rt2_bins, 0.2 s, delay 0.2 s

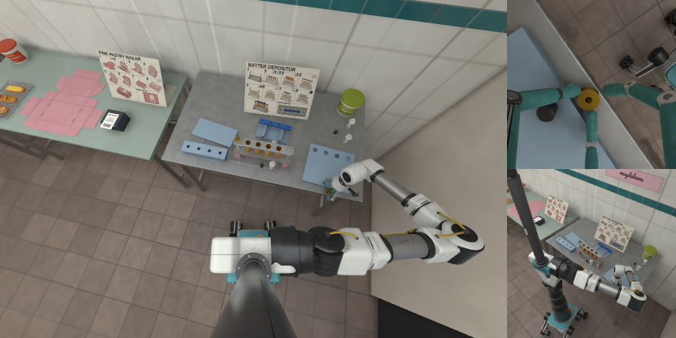R 317 -426 20, 0 1 -100, -23 97 1, 32, tips 0 -22 200, 20 11 199, -19 11 199. Base. Head 0 69. Camera 34 -12 1095, 36 1 -93, 0 -100 -1

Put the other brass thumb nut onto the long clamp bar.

0 128 128 128 128 128 128 216 128 124 128 127 127 128 125 130 128 128 128 128 128 128
